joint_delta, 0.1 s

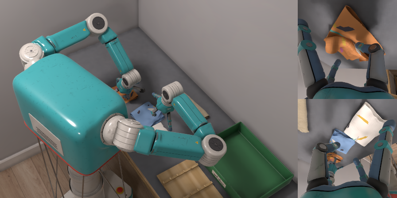R joints 50 59 -49 131 -103 82 98, 357 -175 151, 8 30 -95, -93 37 4, 50, tips 0 -32 123, 93 0 111, 0 31 123, -92 0 112. L joints 99 15 -117 95 -91 75 -6, 394 124 42, 13 48 -87, -21 -84 -49, 55, tips 0 35 123, 96 0 108, 0 -34 123, -96 0 109. Torso joints 434. Base. Camera -490 -829 1484, 49 43 -76, 67 -74 2

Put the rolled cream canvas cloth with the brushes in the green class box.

R500500500500500500500501t500500500i503500497m500500500r497500497 L499502502500501498496501t500499500i500500500m500500500r499500500 B500500500
